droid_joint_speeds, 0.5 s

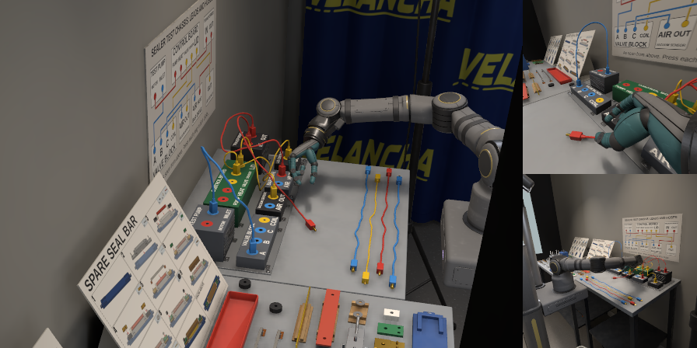R joints 69 84 79 72 -25 66 -26, 526 -81 90, -31 63 -71, 90 44 1, 13, tips 13 22 104, 13 57 106, 6 37 62. Torso joints 576. Base. Camera 340 1654 969, 15 -88 -44, -98 -19 3

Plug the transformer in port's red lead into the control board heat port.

[-0.20, 0.14, -0.07, -0.13, -0.04, 0.07, -0.18, 0.84, 0.000, 0.000, 0.000, 0.000, 0.000, 0.000, 0.000, 0.000, 0.000, 0.000, 0.000, 0.000, 0.000]
